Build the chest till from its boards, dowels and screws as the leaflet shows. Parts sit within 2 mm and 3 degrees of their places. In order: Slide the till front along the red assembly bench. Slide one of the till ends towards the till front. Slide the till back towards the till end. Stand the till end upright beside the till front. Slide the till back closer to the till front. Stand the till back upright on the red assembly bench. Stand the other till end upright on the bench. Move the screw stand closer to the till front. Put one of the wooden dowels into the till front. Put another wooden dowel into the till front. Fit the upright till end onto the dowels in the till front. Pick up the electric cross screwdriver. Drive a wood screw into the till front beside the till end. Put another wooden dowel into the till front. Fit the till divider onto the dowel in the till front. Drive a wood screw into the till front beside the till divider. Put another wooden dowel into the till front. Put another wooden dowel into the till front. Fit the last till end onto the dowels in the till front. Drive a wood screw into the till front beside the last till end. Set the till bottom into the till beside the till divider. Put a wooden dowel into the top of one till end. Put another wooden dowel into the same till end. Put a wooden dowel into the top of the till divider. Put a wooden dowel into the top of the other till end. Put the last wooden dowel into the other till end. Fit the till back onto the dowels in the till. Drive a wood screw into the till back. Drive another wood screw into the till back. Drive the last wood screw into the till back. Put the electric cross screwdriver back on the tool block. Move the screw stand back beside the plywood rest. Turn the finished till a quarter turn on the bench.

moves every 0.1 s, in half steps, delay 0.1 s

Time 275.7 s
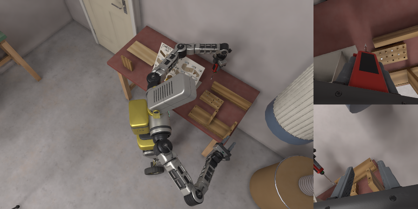C565 R620844351567504574571526435050e548800262 L610828486500600501537501407042e539782490

R505638546448484489500
R509608536460490491500
R507570524474494495500
R504534512488498498500
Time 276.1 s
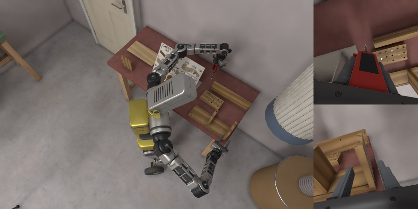C565 R621868359561523576578501437050e557808272 L610828486500600501537501407042e539782490

R502510502496500500500
hold
R500498500
hold
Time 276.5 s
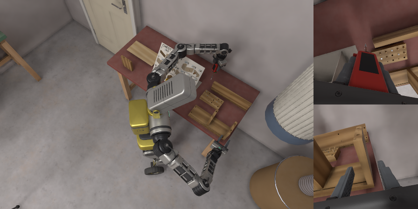C565 R621869359561524576578499438050e557809273 L610828486500600501537501407042e539782490

hold
R506502508
R514506518
R523510531
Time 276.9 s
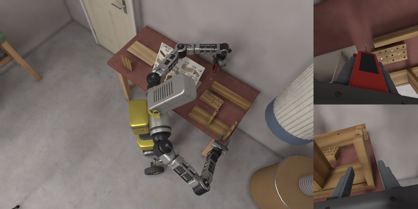C565 R623870362561524576578500438050e558810275 L610828486500600501537501407042e539782490

R533514539
R535516543
R533514543
R529512537
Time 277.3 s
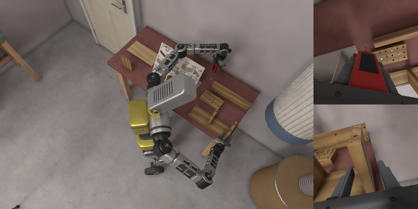C565 R629873370561524576578500438050e563813282 L610828486500600501537501407042e539782490

R523510529
R516506518
R510504510
R504502504
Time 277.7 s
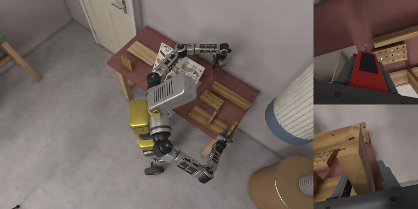C565 R634875375561524576578500438050e566815290 L610828486500600501537501407042e539782490

R500500502
hold
R500498500500500500460
R500500498500500500460
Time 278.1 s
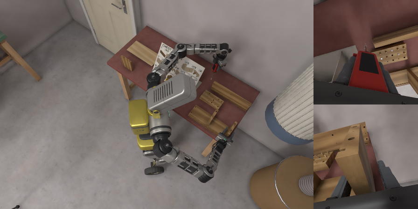C565 R634875376561524576578500438038e566816291 L610828486500600501537501407042e539782490

R500500498500500500462
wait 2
R500496498
R500488498
R500474498e502482488
